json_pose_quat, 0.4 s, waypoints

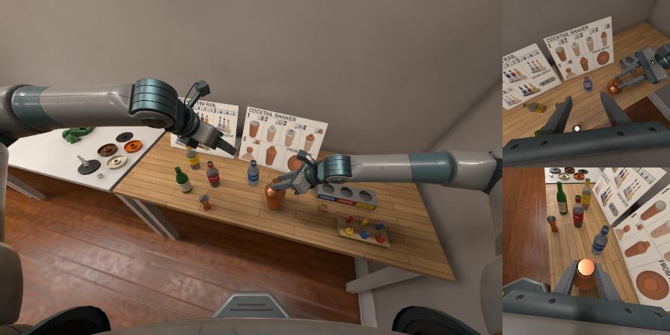R 555 -107 991, 37 53 -76, 81 -58 0, 42. L 557 89 1186, 47 -33 -82, -58 -81 0, 69. Base. Head 0 49. Camera 134 -1 1568, 66 0 -75, 0 -100 0
{"right": {"position": [0.555, -0.107, 0.991], "rotation": [0.159, -0.835, -0.430, -0.305], "gripper": 0.042}, "left": {"position": [0.557, 0.089, 1.186], "rotation": [0.091, 0.908, -0.293, 0.287], "gripper": 0.069}, "base": [0.000, 0.000, 0.000], "head": [0.000, 0.852]}

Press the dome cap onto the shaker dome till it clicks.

{"right": {"position": [0.554, -0.107, 0.978], "rotation": [0.129, -0.852, -0.443, -0.246], "gripper": 0.029}, "left": {"position": [0.557, 0.090, 1.186], "rotation": [0.092, 0.907, -0.293, 0.287]}}
